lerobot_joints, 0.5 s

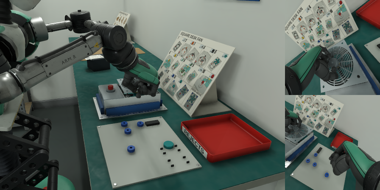R joints 125 96 -96 124 96 -65 30, 462 -302 167, -4 29 -96, 99 10 -1, 0, tips 21 44 80, 17 47 124, 6 43 75, -10 40 66, -22 39 60. L joints 111 21 -95 102 60 -85 90, 543 -23 89, -1 0 -100, -99 -11 1, 18, tips 17 -23 107, 17 -68 107, 6 -45 62, -10 -43 55, -22 -42 51. Torso joints 164. Base. Camera 288 -856 433, 29 86 -42, 95 -31 2
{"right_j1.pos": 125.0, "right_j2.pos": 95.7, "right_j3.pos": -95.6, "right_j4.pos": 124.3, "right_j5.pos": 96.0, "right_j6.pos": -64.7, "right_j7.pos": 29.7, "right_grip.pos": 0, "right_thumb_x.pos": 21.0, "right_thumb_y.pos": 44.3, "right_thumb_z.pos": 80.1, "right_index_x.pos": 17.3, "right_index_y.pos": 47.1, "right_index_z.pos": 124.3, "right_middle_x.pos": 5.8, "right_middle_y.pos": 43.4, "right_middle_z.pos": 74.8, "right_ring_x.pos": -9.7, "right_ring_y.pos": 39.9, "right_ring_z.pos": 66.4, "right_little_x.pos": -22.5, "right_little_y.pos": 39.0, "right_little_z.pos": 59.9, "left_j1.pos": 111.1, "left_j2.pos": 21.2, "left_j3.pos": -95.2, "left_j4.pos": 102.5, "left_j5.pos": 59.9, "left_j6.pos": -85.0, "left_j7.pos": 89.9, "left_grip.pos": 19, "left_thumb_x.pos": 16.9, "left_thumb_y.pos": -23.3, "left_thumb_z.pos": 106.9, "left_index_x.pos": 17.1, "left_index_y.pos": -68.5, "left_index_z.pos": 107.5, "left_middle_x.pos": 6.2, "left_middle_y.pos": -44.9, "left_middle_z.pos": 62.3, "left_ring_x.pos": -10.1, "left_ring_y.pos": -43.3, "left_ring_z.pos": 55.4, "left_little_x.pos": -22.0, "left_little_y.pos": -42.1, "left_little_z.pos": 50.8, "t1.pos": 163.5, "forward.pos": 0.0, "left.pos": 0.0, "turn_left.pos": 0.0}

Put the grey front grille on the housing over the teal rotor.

{"right_j1.pos": 125.0, "right_j2.pos": 95.7, "right_j3.pos": -95.6, "right_j4.pos": 124.3, "right_j5.pos": 96.0, "right_j6.pos": -64.7, "right_j7.pos": 29.7, "right_grip.pos": 0, "right_thumb_x.pos": 21.4, "right_thumb_y.pos": 44.2, "right_thumb_z.pos": 80.9, "right_index_x.pos": 16.9, "right_index_y.pos": 48.5, "right_index_z.pos": 125.0, "right_middle_x.pos": 5.8, "right_middle_y.pos": 43.4, "right_middle_z.pos": 74.7, "right_ring_x.pos": -9.7, "right_ring_y.pos": 39.9, "right_ring_z.pos": 66.3, "right_little_x.pos": -22.4, "right_little_y.pos": 38.7, "right_little_z.pos": 60.1, "left_j1.pos": 109.9, "left_j2.pos": 21.4, "left_j3.pos": -95.0, "left_j4.pos": 101.3, "left_j5.pos": 61.0, "left_j6.pos": -84.7, "left_j7.pos": 89.7, "left_grip.pos": 4, "left_thumb_x.pos": 17.1, "left_thumb_y.pos": -28.1, "left_thumb_z.pos": 105.2, "left_index_x.pos": 18.2, "left_index_y.pos": -61.6, "left_index_z.pos": 105.1, "left_middle_x.pos": 6.2, "left_middle_y.pos": -44.8, "left_middle_z.pos": 62.8, "left_ring_x.pos": -10.5, "left_ring_y.pos": -42.7, "left_ring_z.pos": 55.6, "left_little_x.pos": -21.3, "left_little_y.pos": -41.2, "left_little_z.pos": 51.4, "t1.pos": 163.6, "forward.pos": 0.1, "left.pos": -0.1, "turn_left.pos": 0.0}
